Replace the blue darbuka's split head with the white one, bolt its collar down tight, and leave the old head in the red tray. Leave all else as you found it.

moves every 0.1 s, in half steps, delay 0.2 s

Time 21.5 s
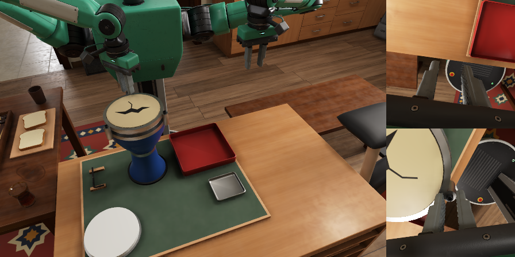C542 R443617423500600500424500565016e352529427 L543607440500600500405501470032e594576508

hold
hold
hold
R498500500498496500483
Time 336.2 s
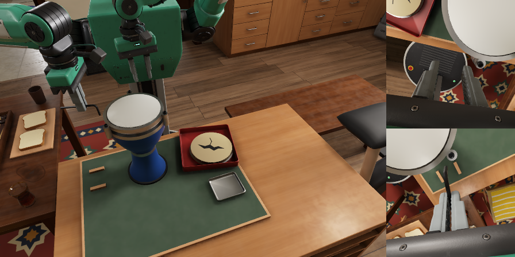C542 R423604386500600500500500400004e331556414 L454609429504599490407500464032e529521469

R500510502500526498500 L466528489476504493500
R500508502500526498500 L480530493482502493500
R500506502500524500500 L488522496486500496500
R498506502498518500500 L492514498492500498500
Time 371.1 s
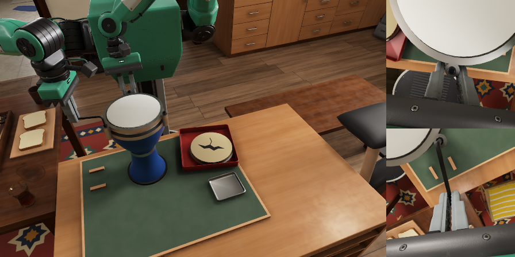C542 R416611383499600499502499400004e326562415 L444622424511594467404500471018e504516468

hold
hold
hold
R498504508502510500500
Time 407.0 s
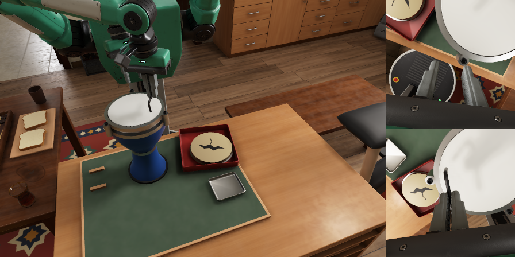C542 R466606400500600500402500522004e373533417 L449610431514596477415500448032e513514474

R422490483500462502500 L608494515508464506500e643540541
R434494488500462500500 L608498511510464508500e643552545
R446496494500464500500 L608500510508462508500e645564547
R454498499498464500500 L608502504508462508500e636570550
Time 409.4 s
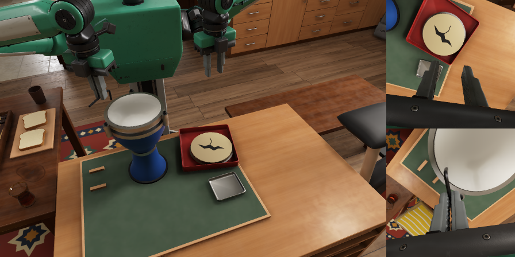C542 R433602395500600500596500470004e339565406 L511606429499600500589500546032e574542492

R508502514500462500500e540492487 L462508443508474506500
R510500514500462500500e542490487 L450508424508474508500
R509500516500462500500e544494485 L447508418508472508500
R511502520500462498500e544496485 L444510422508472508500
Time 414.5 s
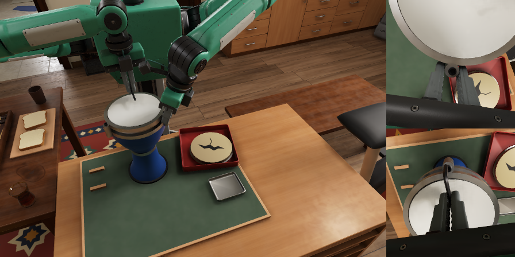C542 R448611416500600501593500537004e353567400 L475622396466594509526500597018e551546455

R506490500500482500500
R510492500500476500500
R510494500500472500500
R510498500500476500500
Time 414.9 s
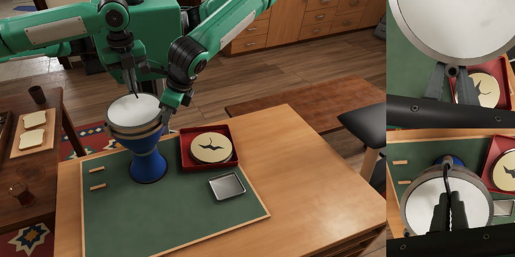C542 R449609416500600500589500546004e355567400 L475622396466594509526500597018e551546455

R506498500500482498500
R502500502500490498500
hold
hold
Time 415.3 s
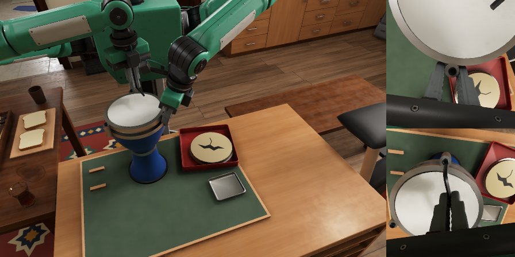C542 R452608415500600500581500559004e358568398 L475622396466594509526500597018e551546455

hold
R496502502496498500500
R496502504494498498500
R494502506492496494500
R494502506490496492500
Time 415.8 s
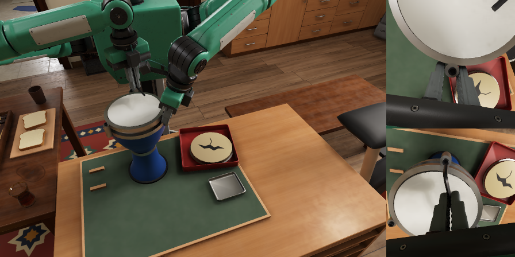C542 R452609416500600499580500560004e358568398 L475622396467594509526500597018e551546455

R494502506492496494500
R496502504494496496500e524486501
hold
R498504502
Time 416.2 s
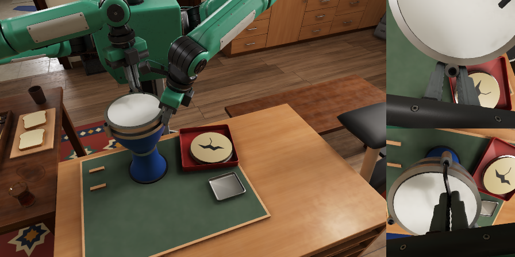C542 R451609417505600493578500562004e355568399 L475622396467594509526500597018e551546455

R498508502
R496508502500502500500
R494508500500504500500
R494508500500506498500
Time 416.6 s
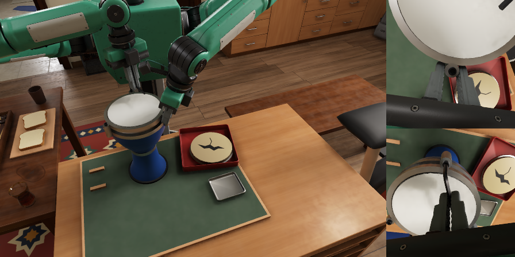C542 R451609417505600492578501563004e355567399 L475622396467594509526500597018e551546455

R496508500500506498500
R496508500498506500500
R496506500
R494504500500504500500
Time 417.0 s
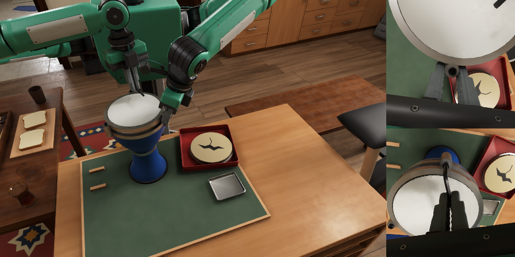C542 R451611416506600493580500559004e354568399 L475622396467594509526500597018e551546455

R492504498500510500500
R488504496498516500500
R486504496498520500500
R486504496500524500500
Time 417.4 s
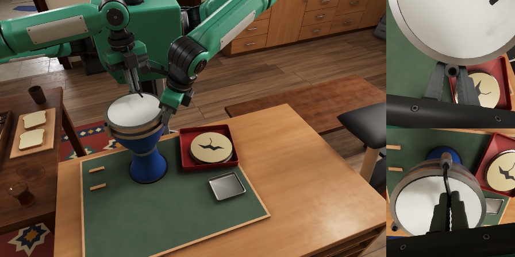C542 R450611416505600492584500554004e354568399 L475622396467594509526500597018e551546455

R486504496500524500500
R486504496498522502500
R488504498498514502500
hold
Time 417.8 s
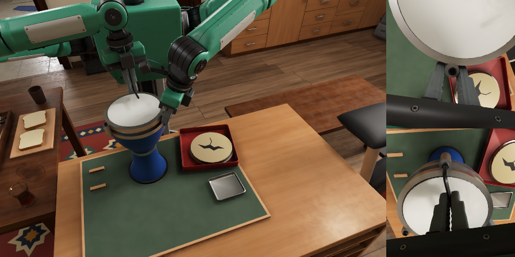C542 R449611416505600491591499542004e353567400 L475622396466594509526500597018e551546455

R492504498
hold
R492504498500502502500
R498504500500492502500
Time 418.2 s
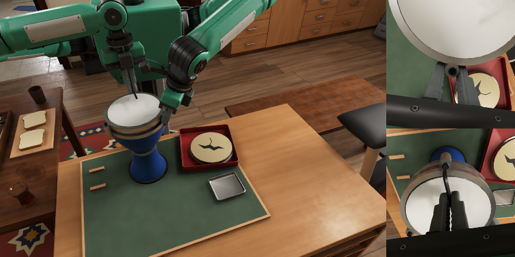C542 R449611415504600491592500539004e352566400 L475622396466594509526500597018e551546455

R502504504500482500513
R502504504498486500500
hold
R498500502
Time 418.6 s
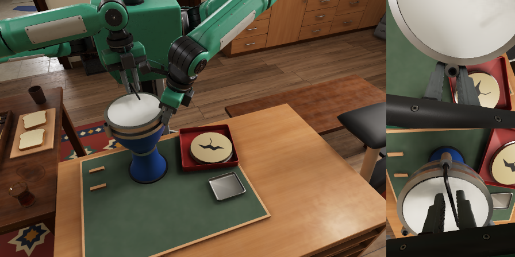C542 R449612416504600492589500546017e353567400 L475622396466594509526500597018e551546455

hold
R498500498502500500500
R502502492
R509502482506500502500
R513500472508500504500e550496492
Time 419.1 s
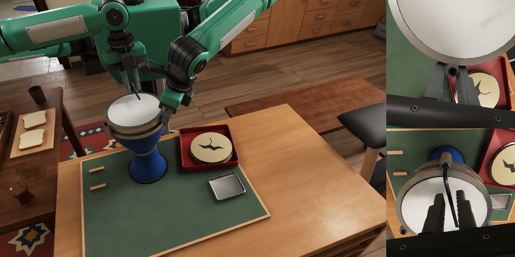C542 R450611416504600491589500546017e354567400 L475622396467594509526500597018e551546455

R515500466510500506500e552494492
R515500468510498504500
R509500480
R500502494502500500500
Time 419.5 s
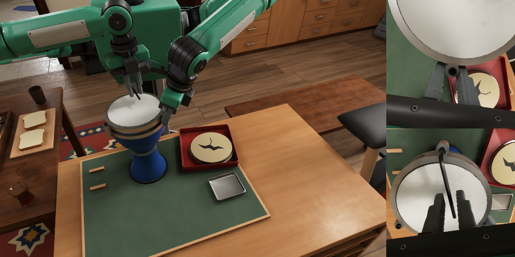C542 R453611410501600497589501546017e357568399 L475623396467594509526500597018e551546455

hold
R496502502500500500483
hold
hold
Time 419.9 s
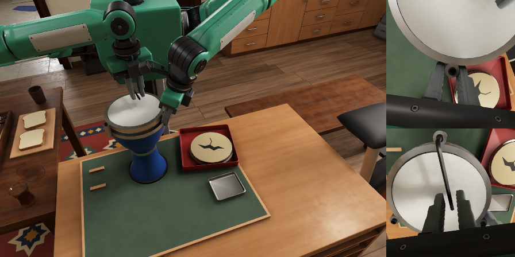C542 R454611407500600500588500547017e359569398 L475623396467594509526499597018e551546455

hold
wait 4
R496500500498502500500
R490500498498510500500
R482500493500520500500
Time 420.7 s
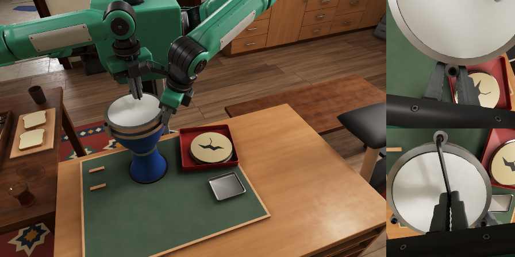C542 R454611407500600500588500547004e359569398 L475623396467594509526500597018e551546455

R476502491500528500500
R472502491500534500500
R474502493500532502500
R478502495502526502500
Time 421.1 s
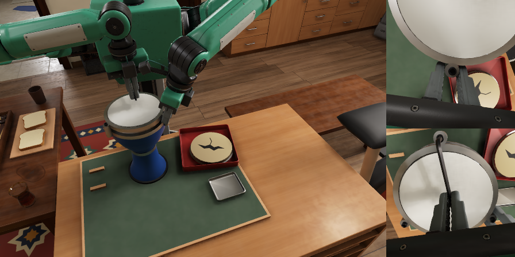C542 R451611406501600499594500534004e356568399 L475622396467594509526500597018e551546455

R484504497502516502500
hold
hold
R492502500
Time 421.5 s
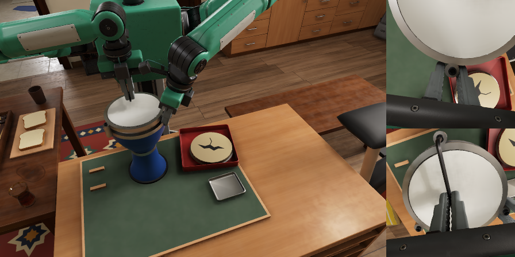C542 R449611406501600500598499520004e353568400 L475622396466594509526500597018e551546455

R492502500500504502500
R486502500500514502500
R478502497500524502500
R474502499500528502500
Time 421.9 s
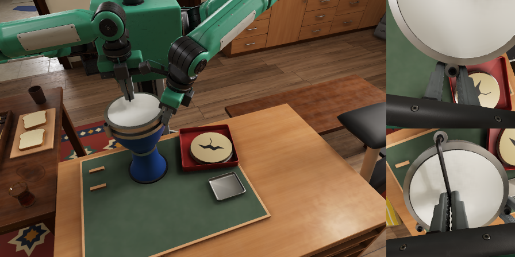C542 R448611406500600500598500518004e353568400 L475623396466594509526500597018e551546455

R476504499500526502500
R484504499500516502500
Re526486497
R492504500
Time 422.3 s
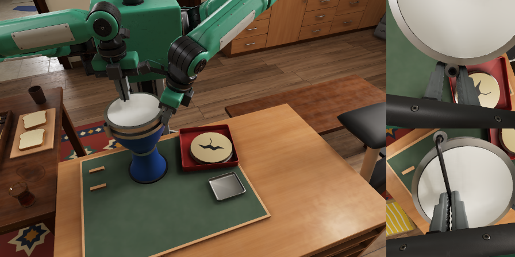C542 R446611405500600499600500503004e349567401 L475622396466594509526500597018e551546455

hold
R490504500500504502500
R484504501500514502500
R478504501500524500500
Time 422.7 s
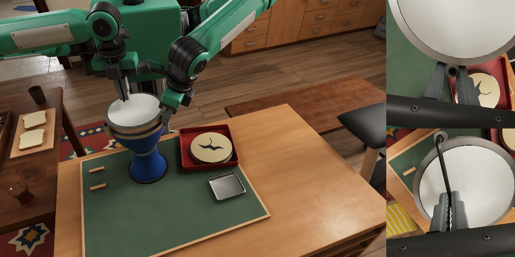C542 R445611405500600499600500500004e349566401 L475623396466594509526500597018e551546455

R476504503502528500500
R476504503502524502500
R482504503502516502500
hold
